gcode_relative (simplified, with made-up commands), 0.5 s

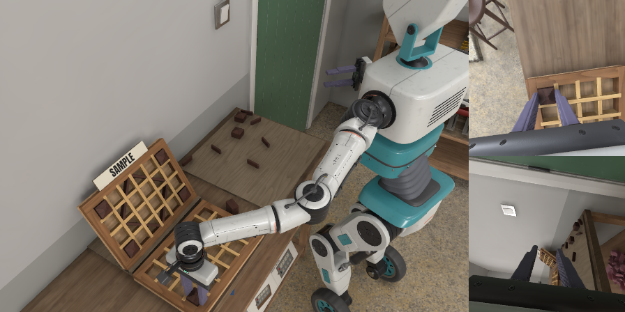R 420 -86 195, 42 91 0, 1 0 -100, 45. L 70 808 43, 0 0 -100, 95 31 0, 38. Base. Camera -425 1073 1070, 57 -46 -68, -63 -78 0

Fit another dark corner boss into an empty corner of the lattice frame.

T2 G91 G1 X0.2 Y-0.1 Z2.9 A0.0 B0.0 C0.0 S47.7
